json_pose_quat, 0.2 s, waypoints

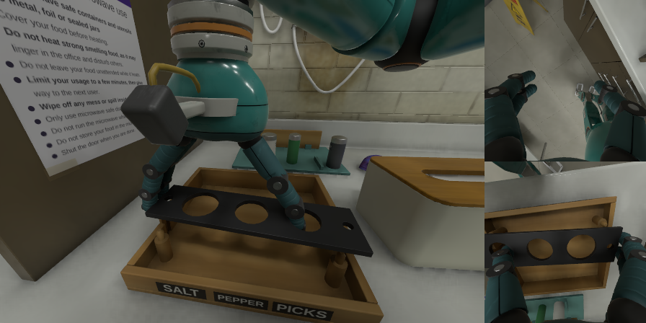R 328 -117 944, 3 1 -100, 72 69 3, 126, tips 0 -85 140, 12 83 141, -12 83 141. L 301 379 1113, 26 7 -96, 18 -98 -2, 90, tips 0 54 145, 12 -53 146, -12 -53 147. Base. Head -34 24. Camera 185 -52 1073, 76 -51 -41, -56 -83 0
{"right": {"position": [0.328, -0.117, 0.944], "rotation": [0.012, 0.391, 0.920, 0.010], "gripper": 0.126, "thumb": [0.000, -0.085, 0.140], "index": [0.012, 0.083, 0.141], "middle": [-0.012, 0.083, 0.141]}, "left": {"position": [0.301, 0.379, 1.113], "rotation": [0.023, -0.987, -0.087, -0.136], "gripper": 0.090, "thumb": [0.000, 0.054, 0.145], "index": [0.012, -0.053, 0.146], "middle": [-0.012, -0.053, 0.147]}, "base": [0.000, 0.000, 0.000], "head": [-0.593, 0.419]}

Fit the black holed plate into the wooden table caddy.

{"right": {"position": [0.315, -0.102, 0.934], "rotation": [0.011, 0.354, 0.935, 0.010], "thumb": [0.000, -0.077, 0.143], "index": [0.012, 0.077, 0.144], "middle": [-0.012, 0.077, 0.144]}, "left": {"position": [0.301, 0.379, 1.112], "rotation": [0.024, -0.987, -0.086, -0.137], "gripper": 0.091, "thumb": [0.000, 0.055, 0.145], "middle": [-0.012, -0.053, 0.146]}, "head": [-0.586, 0.419]}
